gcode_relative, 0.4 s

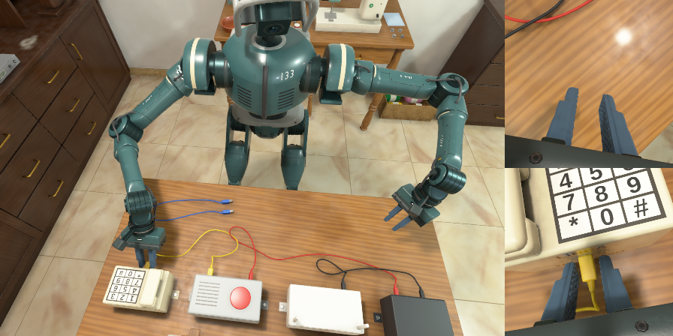R 604 -310 49, 55 0 -84, -2 -100 -1, 24. L 421 414 90, 20 -31 -93, -82 -57 1, 24. Base. Camera 790 42 888, -55 -8 -83, -10 99 -2

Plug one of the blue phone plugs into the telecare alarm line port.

T1 G91 G1 X-11.9 Y2.0 Z15.5 A0.0 B0.0 C1.0 S23.7
